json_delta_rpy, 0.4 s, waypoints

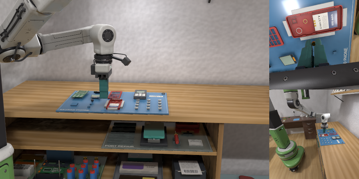R 682 69 44, 0 0 -100, -96 -28 0, 9. Base. Camera -453 -466 366, 91 33 -23, 34 -94 1

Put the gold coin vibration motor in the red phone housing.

{"arm": {"position": {"x": 22.9, "y": -39.5, "z": -13.2}, "rotation": {"roll": 0.0, "pitch": -0.2, "yaw": -0.1}}}
